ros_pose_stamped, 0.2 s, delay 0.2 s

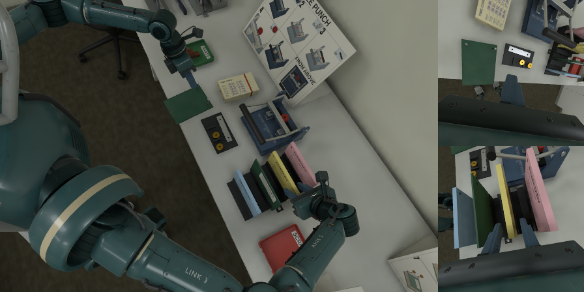R 436 -498 926, 27 53 -81, 89 -45 0, 36. L 498 -52 987, 3 -43 -90, -43 -82 38, 0. Base. Camera 113 -405 1745, 33 19 -93, 61 -79 5
right_pose: {position: {x: 0.4357, y: -0.4983, z: 0.9257}, orientation: {x: -0.810, y: -0.498, z: -0.264, w: 0.162}}
right_gripper: {position: 0.0361}
left_pose: {position: {x: 0.4976, y: -0.0525, z: 0.9866}, orientation: {x: 0.953, y: -0.210, z: 0.062, w: 0.211}}
left_gripper: {position: 0.0000}
base: {forward: 0.0000, left: 0.0000, turn_left: 0.000}

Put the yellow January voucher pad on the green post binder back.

right_pose: {position: {x: 0.4353, y: -0.4983, z: 0.9246}, orientation: {x: -0.810, y: -0.499, z: -0.264, w: 0.161}}
right_gripper: {position: 0.0001}
left_pose: {position: {x: 0.4976, y: -0.0523, z: 0.9868}, orientation: {x: 0.953, y: -0.210, z: 0.062, w: 0.211}}
left_gripper: {position: 0.0004}
base: {forward: 0.0001, left: 0.0000, turn_left: 0.000}
